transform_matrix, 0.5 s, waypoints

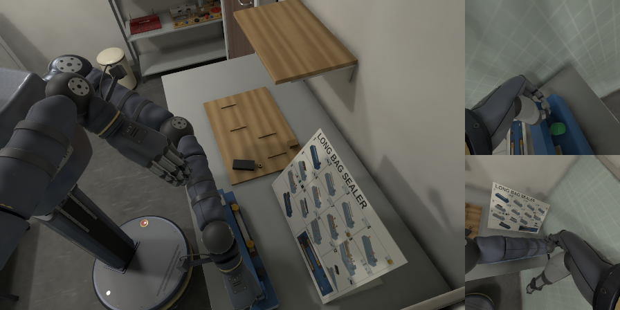R 440 29 438, 0 0 -100, 100 0 0, 96, tips 15 -12 123, 21 106 124, 4 106 125, -13 107 122, -28 104 102. L 653 -124 114, 12 9 -99, -60 80 0, 7, tips 15 -30 124, 16 -59 126, 6 -45 63, -10 -43 56, -22 -42 51. Camera 728 -245 931, -24 55 -80, 95 30 -8
right matrix: 0.000 1.000 -0.001 0.440 1.000 0.000 0.001 0.029 0.001 -0.001 -1.000 0.438; gripper: 0.096; thumb: 0.015 -0.012 0.123; index: 0.021 0.106 0.124; middle: 0.004 0.106 0.125; ring: -0.013 0.107 0.122; little: -0.028 0.104 0.102
left matrix: -0.792 -0.599 0.119 0.653 -0.592 0.801 0.087 -0.124 -0.148 -0.001 -0.989 0.114; gripper: 0.007; thumb: 0.015 -0.030 0.124; index: 0.016 -0.059 0.126; middle: 0.006 -0.045 0.063; ring: -0.010 -0.043 0.056; little: -0.022 -0.042 0.051

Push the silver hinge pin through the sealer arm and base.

right matrix: -0.003 1.000 0.000 0.440 1.000 0.003 0.000 0.029 0.000 0.000 -1.000 0.439
left matrix: -0.783 -0.611 0.116 0.653 -0.604 0.791 0.094 -0.124 -0.150 0.004 -0.989 0.115; gripper: 0.011; thumb: 0.015 -0.027 0.124; index: 0.016 -0.061 0.126; little: -0.021 -0.041 0.051
